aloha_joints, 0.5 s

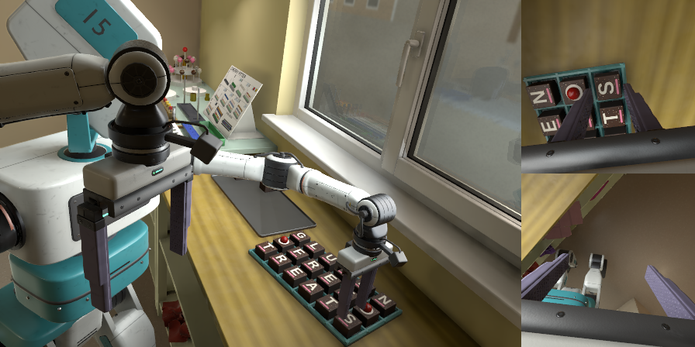R joints 155 28 -125 83 -37 102 -137, 401 -183 369, 0 0 -100, 0 -100 0, 128. L joints 87 30 -77 57 -98 98 1, 605 264 74, 1 0 -100, -42 -91 0, 51. Torso joints 276. Base. Camera 717 -503 726, -41 81 -42, 87 49 10
[1.523, 0.521, -1.344, 0.994, -1.716, 1.711, 0.025, 0.40, 2.708, 0.483, -2.181, 1.447, -0.641, 1.775, -2.397, 1.00, 0.276, 0.000, 0.000, 0.000]

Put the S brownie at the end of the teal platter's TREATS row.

[1.650, 0.464, -1.329, 1.041, -1.652, 1.841, 0.143, 0.78, 2.708, 0.484, -2.181, 1.449, -0.641, 1.774, -2.396, 1.00, 0.276, 0.000, 0.000, 0.000]
